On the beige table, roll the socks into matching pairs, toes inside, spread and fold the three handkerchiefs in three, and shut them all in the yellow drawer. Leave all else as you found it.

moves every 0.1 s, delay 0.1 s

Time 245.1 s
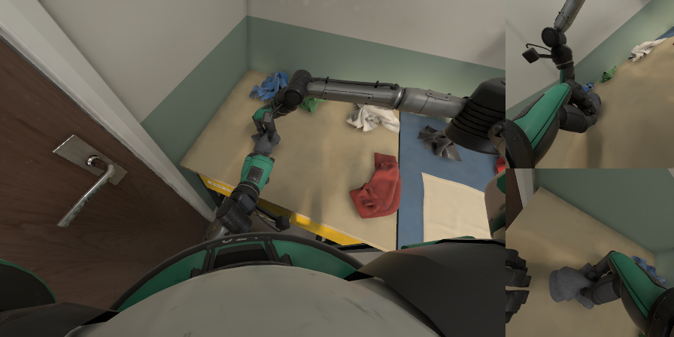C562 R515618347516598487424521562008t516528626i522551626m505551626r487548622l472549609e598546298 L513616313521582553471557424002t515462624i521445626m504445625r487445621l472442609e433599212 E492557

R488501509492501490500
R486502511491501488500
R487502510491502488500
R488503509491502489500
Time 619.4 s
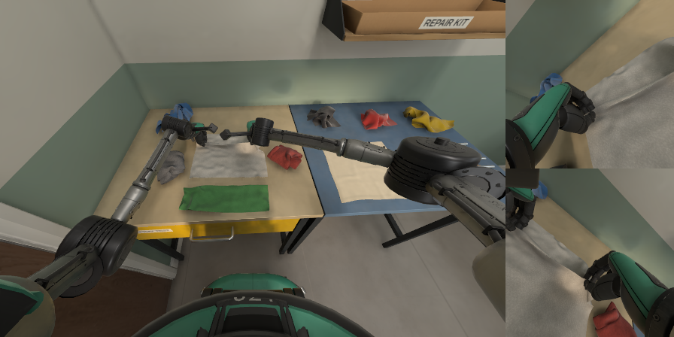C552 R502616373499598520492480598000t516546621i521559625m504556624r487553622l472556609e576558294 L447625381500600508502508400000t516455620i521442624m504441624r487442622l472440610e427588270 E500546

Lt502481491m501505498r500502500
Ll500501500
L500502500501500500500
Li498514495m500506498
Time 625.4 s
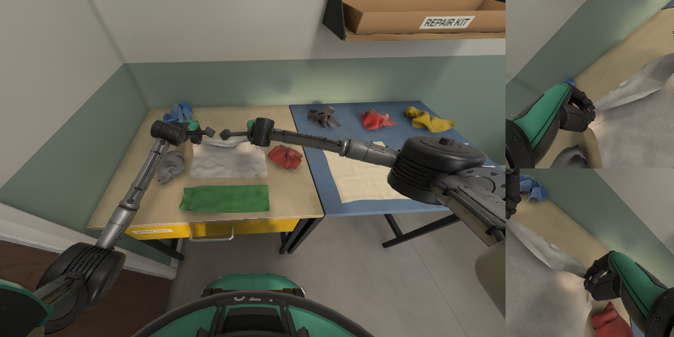C552 R502613371499597522492478597000t516546621i521559625m504556624r487553622l472556609e578557294 L447613371499597523506523403000t516454621i520441625m504444624r487447622l472445610e423594258 E500546

R502487490504501501500 L499487489504500500500
R501489489504500500500 L499488489504500500500
R501491489504500500500 L499491488504500501500
R501493488504500500500 L500492488504500501500
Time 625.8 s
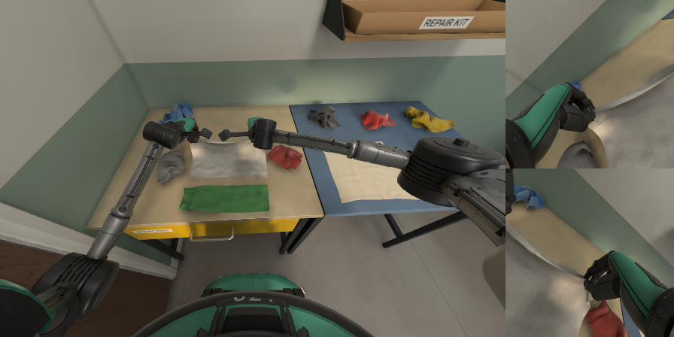C552 R503608368498596528494472596000t516546621i521559625m504556624r487553622l472556609e582556293 L447607367499596528506529404000t516454621i520441625m504444624r487447622l472445610e420595254 E500546

R502495488504501500500 L500495488504500500500
R501497488504501500500e506500498 L500497488504500500500
R501500488505501500500e506501497 L500500487505500500500
R501502487506500501500e506504496 L501502486505500500500
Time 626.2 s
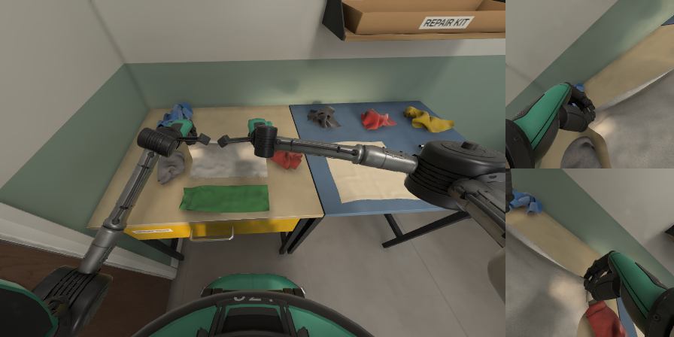C552 R503605363498594534495466594000t516546621i521559625m504556624r487553622l472556609e585557291 L447604362498594534505534406000t516454621i520441625m504444624r487447622l472445610e419596248 E500546

R501504485506500501500 L500504486506500500500
R501506484506500500500 L500505485507500500500e496502476
R501507485507500500500 L501507484507500501500
R500508485507500500500 L501508484507500501500
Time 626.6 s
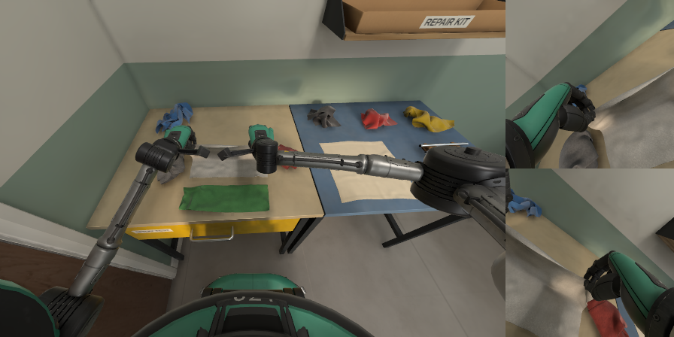C552 R504606358497591542495458591000t516546621i521559625m504556624r487553622l472556609e587559289 L447606357498591542505542409000t516454621i520441625m504444624r487447622l472445610e417598239 E500546

R501509485506500501500 L501509485507500500500
R501509486506500500500 L500508487506500500500
R501509487506500500500 L501509487506500500500
R500509488506500500500 L501509488506500501500
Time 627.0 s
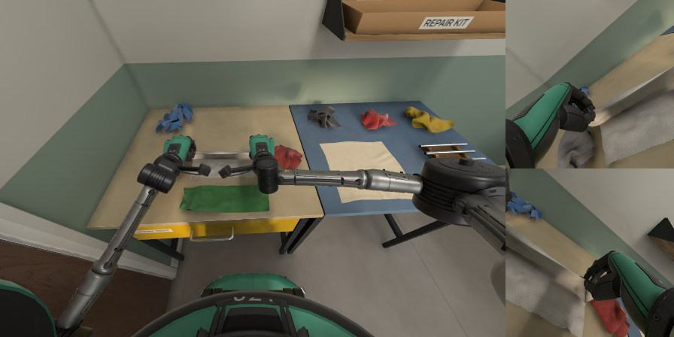C552 R504610352497586550495450586000t516546621i521559625m504556624r487553622l472556609e588563287 L448609351498586551505551414000t516454621i520441625m504444624r487447622l472445610e418599228 E500546

R501509488506500501500 L500509488506500500500
R501509488506500501500 L500509488505500500500
R501510489505500500500e499506497 L501510488505500500500
R500511490505500500500 L501511489506500501500
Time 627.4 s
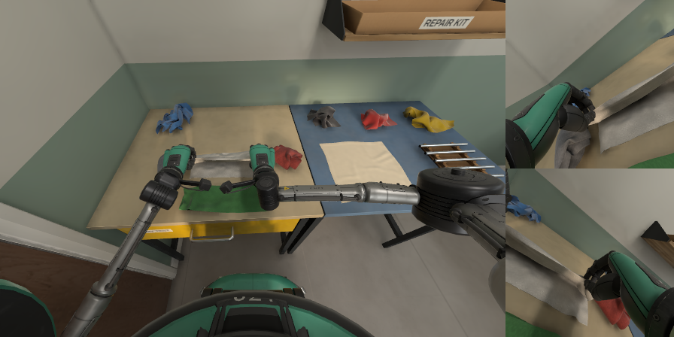C552 R504613348496582557496442582000t516546621i521559625m504556624r487553622l472556609e589567284 L448613347497582557505557418000t516454621i520441625m504444624r487447622l472445610e421599219 E500546

R500511491506500500500 L500511490506499501500
R501511490505500501500 L501511491505500500500
R501507493503500500500 L501507494503500500500
hold
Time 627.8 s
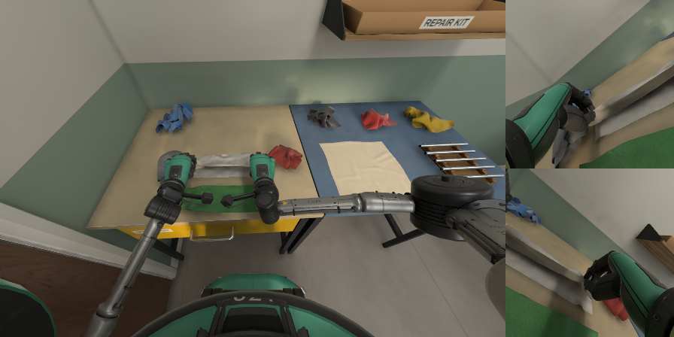C552 R504618344496577563495437577000t516546621i521559625m504556624r487553622l472556609e588570283 L448617343497577564504564423000t516454621i520441625m504444624r487447622l472445610e428600211 E500546

hold
hold
L500500500
R500500500
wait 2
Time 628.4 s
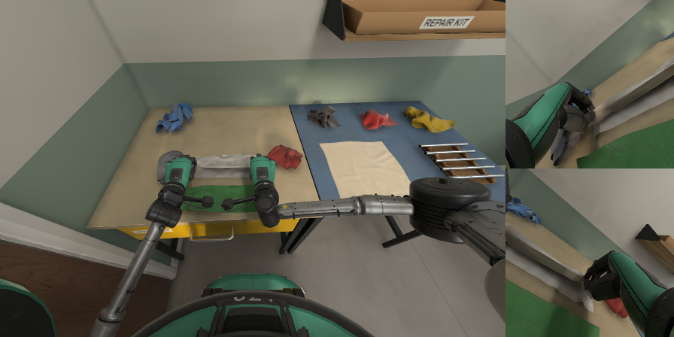C552 R504618343496577564495436577000t516546621i521559625m504556624r487553622l472556609e588570282 L448617342496577564504564424000t516454621i520441625m504444624r487447622l472445610e429600210 E500546

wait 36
R500501496501500500500 L500502498501500500500
R500503492 L500503495
R501505489502500501500 L501505494502500500500
R501504489 L501504495e504499493
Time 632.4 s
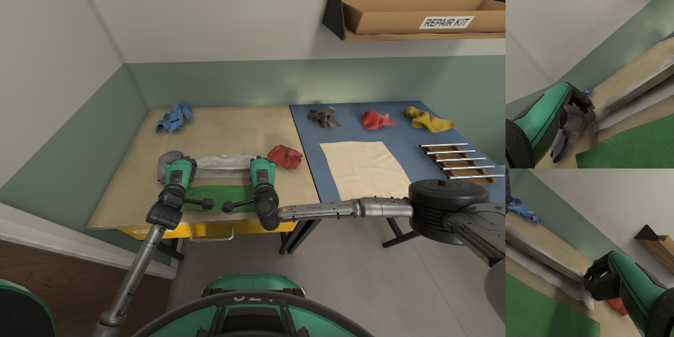C552 R504619341496576565496435576000t516546621i521559625m504556624r487553622l472556609e588571282 L448618341496576565504565424000t516454621i520441625m504444624r487447622l472445610e430600209 E500546

R501505490502500500500 L501505495502500500500e502498494
R500504491 L500504495e501498494
R500503494
hold
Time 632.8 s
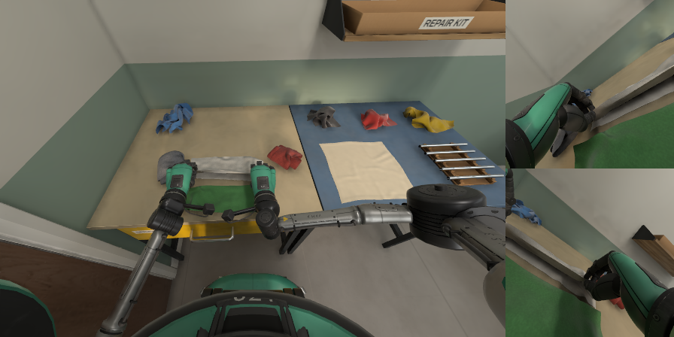C552 R505621337496574567496433574000t516546621i521559625m504556624r487553622l472556609e588573280 L448620339496574567504567426000t516454621i520441625m504444624r487447622l472445610e432600206 E500546

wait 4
R500499500 L500499499
hold
hold
hold
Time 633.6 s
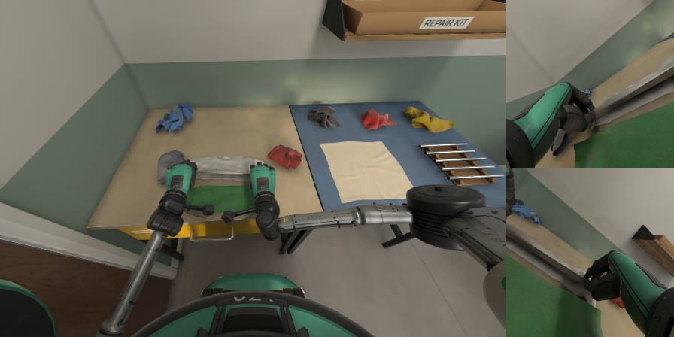C552 R505621337496575567496433574000t516546621i521559625m504556624r487553622l472556609e588573280 L448620339496574567504567426000t516454621i520441625m504444624r487447622l472445610e432599206 E500546

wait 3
Rt502516493i499485495m501496499r500501500 L500499500t502484492i500515495m501504498r500499500l500499500
R500499500t500503499i500492498m501500500r500504500l500504500 Lt500497499i501508498m501500500r500496500l500496500
Rt499490502i500499499m500504501r500507500l500506500 L500499500499500500500t499509502i501501500m500497501r500493500l500495500
R500498499499500500500t499484503i500504500m500508501r500508500l500507500 L500498500t499516503i501496500m500493501r500492500l501493499
R500498499t499487503i500502500m500504501r500504500l501504500 Lt498513503i500498500m500496501r500496500l500496500
Rt499489502i500507501m500507501r500507500l501507500 Lt499512501i500493500m500493500r500493500l500493500
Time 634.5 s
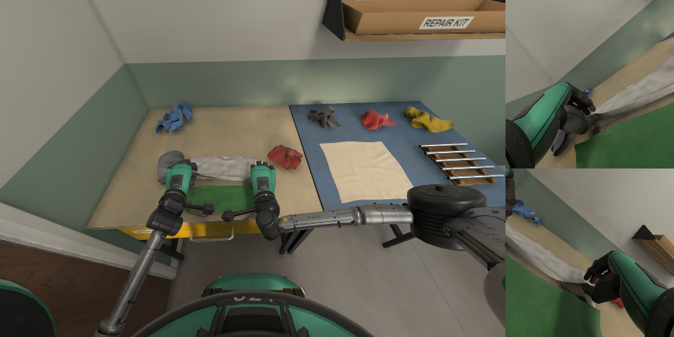C552 R505621337496575566496434575010t515535624i521560625m504561625r487560622l472562609e588573280 L448620339496575566504566425010t515465624i521440625m504439625r487439622l473438609e431599206 E500546

R500498499499500500500t500497500i500503500m500502500r500503500l500504500 L500498499499500500500t500503500i500498500m500498500r500497500l500497500
R500497498498500500500t500495500i500506500m500505500r500506500l500506500 L500497497498500500500t500505500i500495500m500495500r500494500l500494500
R501497496497500500500t500499500i500501500m500501500r500501500l500501500 L500497495497500500500t500501500i500498500m500498500r500498500l500497500
R501497493497500500500t500497500i500503500m500503500r500504500l500503500e503496501 L500497492497500500500t500503500i500496500m500496500r500497500l500496500
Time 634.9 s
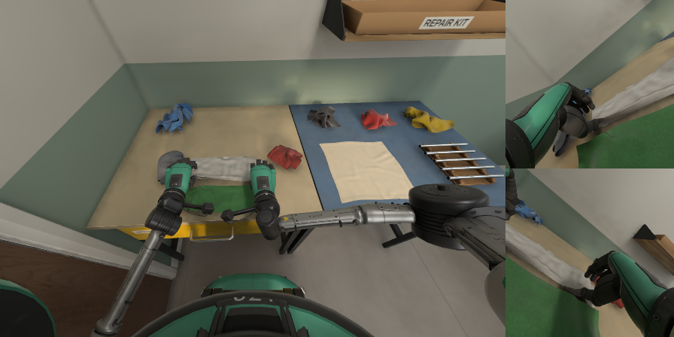C552 R505620336496576564496435576022t515528625i521566625m504566625r487566622l473568609e589573280 L448619338496576565504565424022t515472624i521435625m504435625r487434622l473432609e429599206 E500546

R501495491497500500500r500502500 L500496491497500500500i500498500m500498500
R500494491497500500500t500497500i500503500m500503500r500503500l500503500 L500495491497500500500t500503500i500497500m500498500r500497500l500498500
R500494494496500499500 L500494494496500500500t500503500m500498500l500498500
R500492498493499499500t500497500i500503500m500503500r500502500l500503500 L500492498493501500500t500503500i500497500m500497500r500497500l500497500
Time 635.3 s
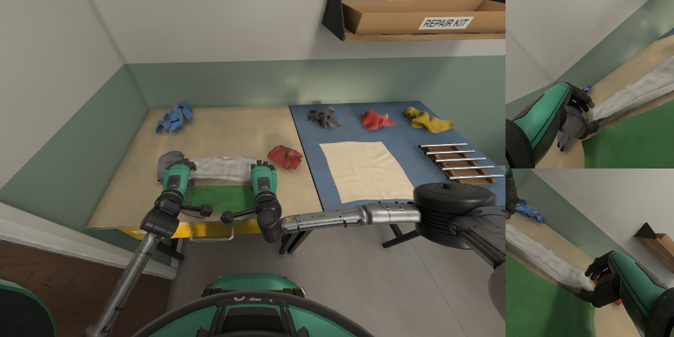C552 R505618333496579561495439579027t515526625i521568625m504568625r487569622l473571609e590571280 L448618335496579561504561421028t515474624i521432625m504432625r487431622l473429609e426597205 E500546

R501489502491498499500 L500489502490502499500
R501485504489498499500t500497500i500503500m500503500r500503500l500503500 L500485504489502499500t500503500i500497500m500497500r500497500l500497500
R501482506488498499500 L500482505488502500500
R501478507488497499500t500497500i500503500m500503500r500503500l500503500 L500478507488503500500t501503500i500497500m500498500r500497500l500497500
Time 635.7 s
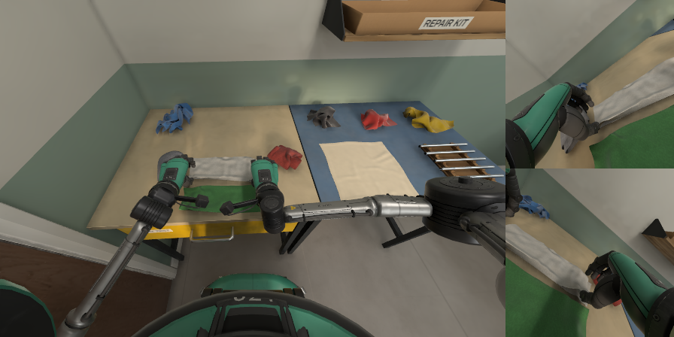C552 R505614333496587550493450586033t515523625i521571625m504571625r487571622l473574609e593568281 L449613335498586550503550414034t514477624i521429625m504428625r487428622l473426609e416596211 E500546

R503476509488497499500i500502500e507479508 L500476508488503500500t501503500m500498500
R502473512489498499500t500497500i500503500m500503500r500503500l500503500e506477509 L500474510488503499500t500503500i500497500m500497500r500497500l500497500
R502473513489498499500e504479509 L501474511489502499500t500502500
R501482508 L500481508493502500500i500499500r500499500
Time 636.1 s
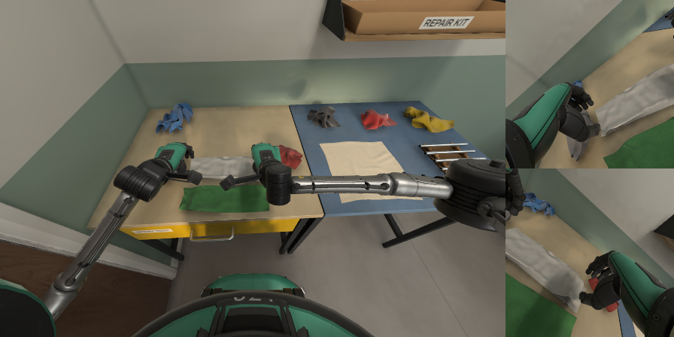C552 R506604337496594535489465593039t515520625i521574625m504575625r487575622l472577609e595560284 L449604337500594535500535406040t515481624i521425625m504425625r487425622l473423609e408594225 E500546

hold
L500498500500500500500
R500499499500500500500
hold
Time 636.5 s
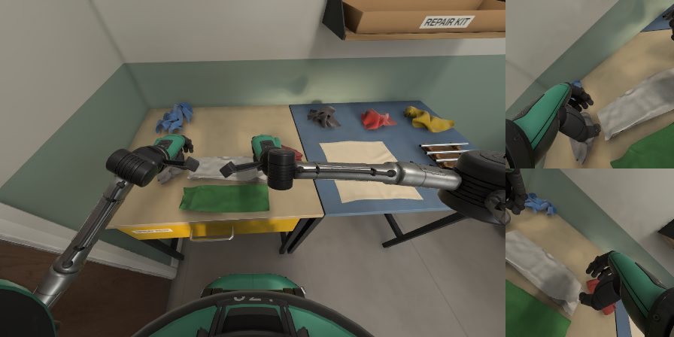C552 R506601338496595531488469594041t515519625i521575625m504575625r487576622l472577609e596557285 L449600338500595531499531405041t515481624i521425625m504425625r487424622l473422609e407593232 E500546

hold
R495505508494501499500i500499500m500499500
R490510515487501498500t500501500r500499500l500499500
R486513519484502498500
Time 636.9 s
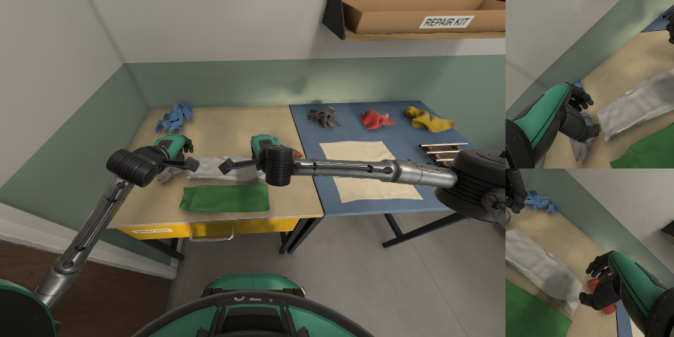C552 R505602340497597526489474596041t515519625i521575625m504575625r487576622l472577609e595557286 L449600339500595531499531405041t515481624i521425625m504425625r487424622l473422609e407593232 E500546

R486513519485502499500r500498500l500498500
R486512519485502499500i500499500m500499500
R487512519485502499500t500501500m499500500
R487512519485502499500t501505499i500498500m500499500
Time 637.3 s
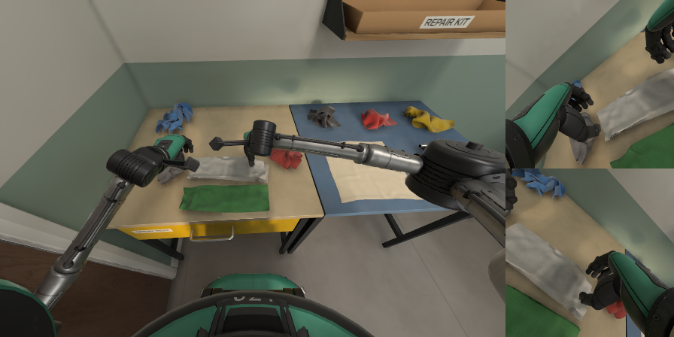C552 R499608346499600503491497600039t515520625i521574625m504574625r487574622l472576609e585557291 L449600338500595531499531405041t515481624i521425625m504425625r487424622l473422609e407593232 E500546

R487513519485502498500t500502500m500498500r500499500l500499500e469496511
R487512519485502498500t500504500i500498500m500499500
R487511518486502499500t500499500i500499500m500499500
R492508511491501500500
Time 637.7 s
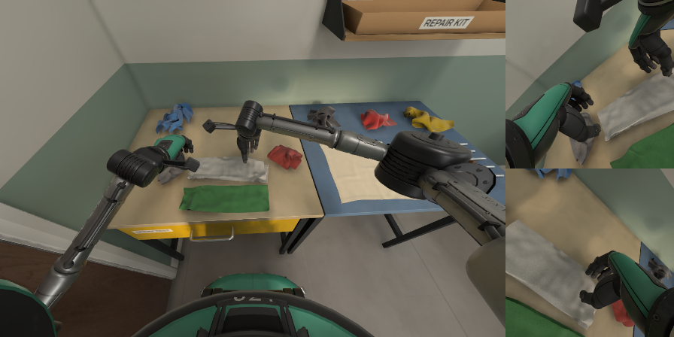C552 R494614353501598481494519598034t515524624i521572625m504573625r487573622l472575609e572556296 L449601339500595531499531405041t515481624i521425625m504425625r487424622l473422609e407593232 E500546

Rt500498500
hold
hold
hold
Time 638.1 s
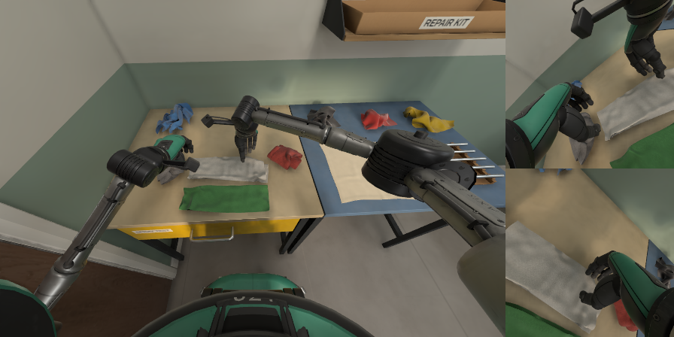C552 R493615355501597476494524597035t515522624i521572625m504572625r487573622l472575609e566556297 L449601339500595531499531405041t515481624i521425625m504425625r487424622l473422609e407593232 E500546

hold
R502500501500499500500 L498506511494501500500i500501500m500501500r500501500l500501500
R504500501500498500500 L496511522487501500500i499500500m499500500
R506500502500497500500 L495513529484501501500t500495500i500502500m500501500
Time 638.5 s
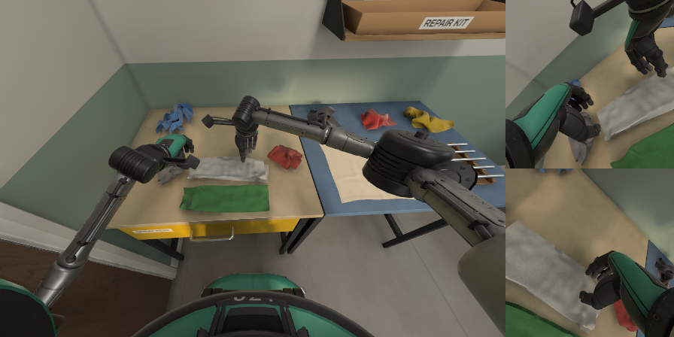C552 R493615355501597476493524597035t515522624i521572625m504572625r487573622l472575609e567556297 L448602341501596526498526404041t515481624i521425625m504425625r487425622l473423609e407593234 E500546

R505501502500497500500 L496513527484501501500t500498500m500502500r500501500l500501500
R505500501500497500500 L497513524485501501500t500496500i500503500
R504500500500497500500 L497513521485501500500t500501500i500501500r500502500l500502500
R503500500500497500500 L497513518485501500500l500501500
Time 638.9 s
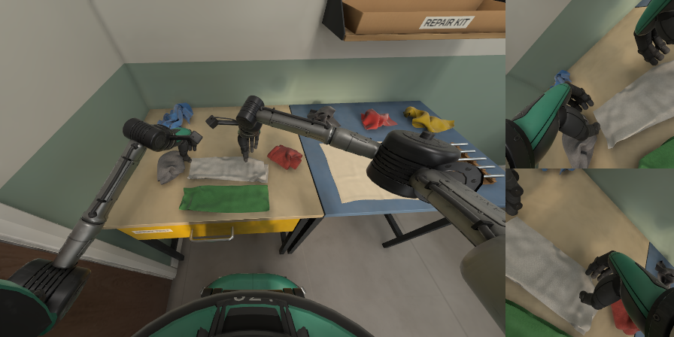C552 R495615356502597476490524597035t515522624i521572625m504572625r487573622l472575609e569556296 L446608351500600504497504400036t515478624i521428625m504427625r487426622l473424609e410591251 E500546

R502501501500497500500 L498513515484501500500t500501500l500501500
R502502501500497500500 L499514511484501501500m500501500l500501500
R502502500500497500500 L500513508486501501500
R501504499 L500513504491501501500i500501500
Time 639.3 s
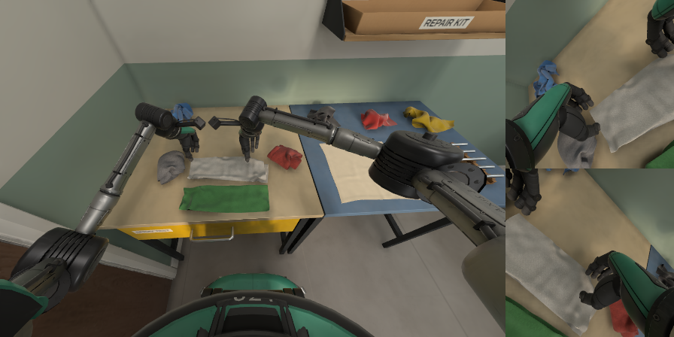C552 R496616356503597476485524596035t515522624i521572625m504572625r487573622l472575609e570556296 L445614356499598481496481402036t515479624i521428625m504427625r487427622l473425609e415587264 E500546

R500506499 L500513501
R499510500 L500514499
R499513500 L500514499
R500516500 L500513499
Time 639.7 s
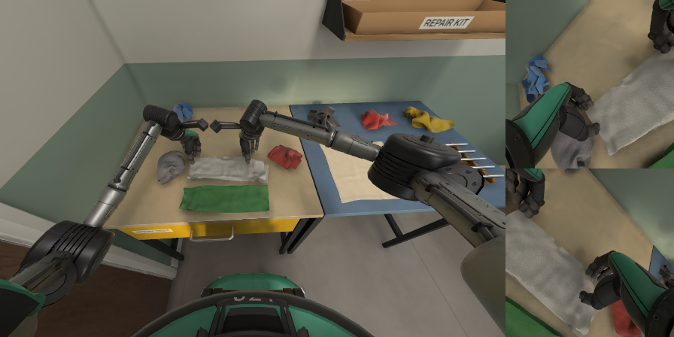C552 R496619356504597476484524596035t515522624i521572625m504572625r487573622l472575609e569557296 L445619356499597475495475403036t515479624i521428625m504428625r487427622l473425609e417586267 E500546

R501516499 L500512500
R501511500 L500508500
R500504500 L500503500
L500501499i500499500
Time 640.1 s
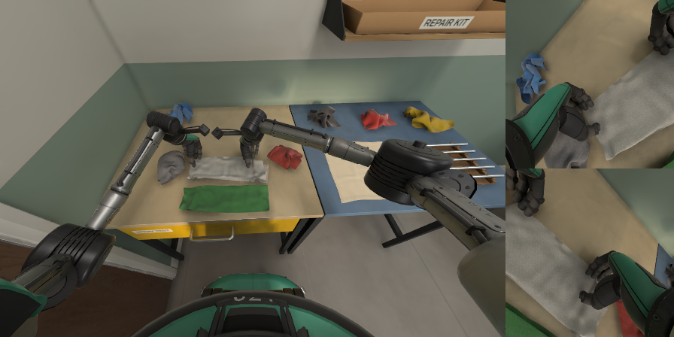C552 R496624356504597476484524596035t515522624i521571625m504572625r487573622l472575609e568560295 L445623356499597476495476403035t515479624i521429625m504428625r487427622l473425609e418587266 E500546

Ri500501500
Li500498500
hold
R500500497 L500501498i500498501
R500500495 L500501496
R501500494 L500501495
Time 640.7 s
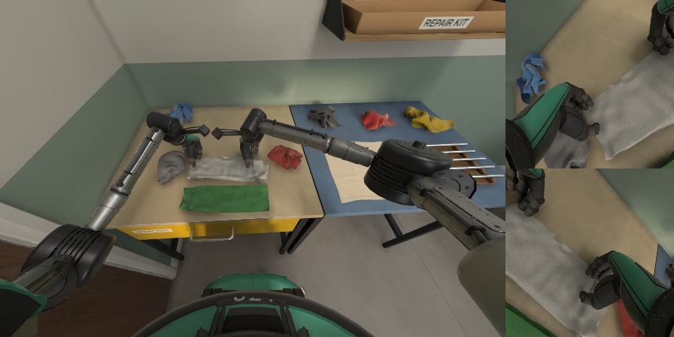C552 R496624356504597476484524596035t515522624i521572625m504572625r487573622l472575609e569560295 L445623356499597476495476403036t515479624i521429625m504428625r487427622l473425609e418587265 E500546

R501500495 L500501494
R500500494 L500501494
R500500494i499501500 L500502495i501499500
R500500494e503497501 L500502495
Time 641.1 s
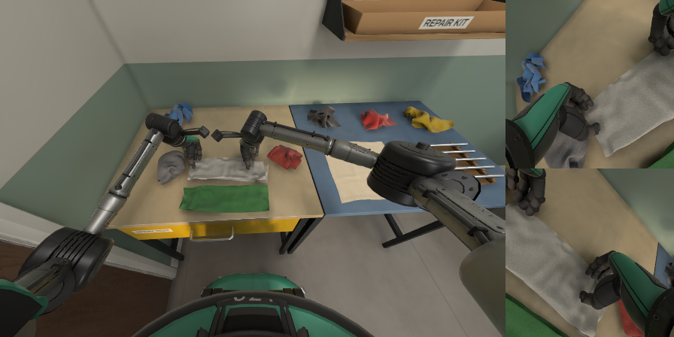C552 R496624353504597476484524596035t515522624i521572625m504572625r487573622l472575609e570560295 L445623354499597476495476403036t515479624i521428626m504428625r487427622l473425609e417588264 E500546

R500500495 L500501495
R501500495 L499501494
R501500494 L499501495
R501500494i501500501 L500501495
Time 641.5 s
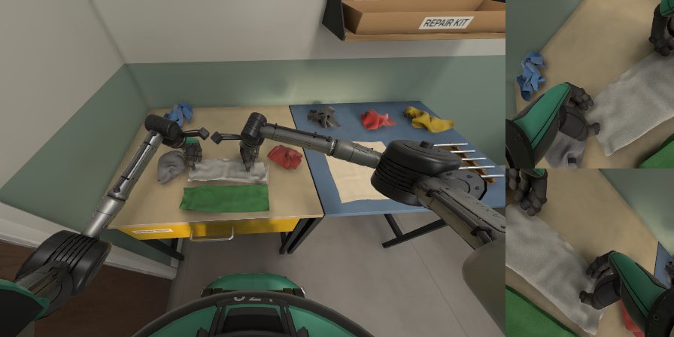C552 R497624351504597477484524596036t515522624i520573625m504572625r487573622l472575609e572560295 L445623353499597476495476403036t515479624i522427625m504428625r487427622l473425609e416589263 E500546

R500500494 L500501495i499500500
hold
Ri500499500
hold
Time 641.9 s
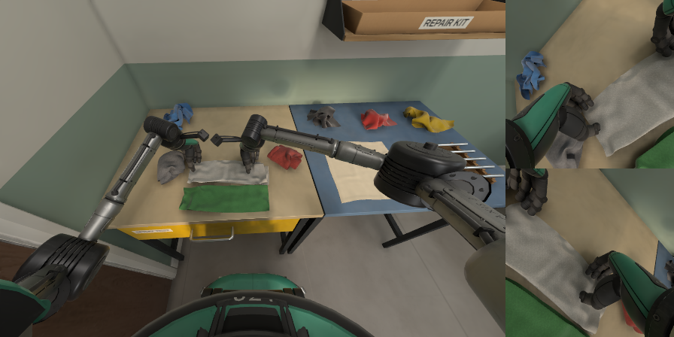C552 R497624349503597477484524596036t515522624i521573626m504572625r487573622l472575609e573560294 L445623351499597476495476403036t515479624i521428625m504428625r487427622l473425609e416589261 E500546

hold
hold
R500493501 L499493500501500500500
R500485503501500500500i500500499 L499484502502500500500
R499478505503500500500 L499478504
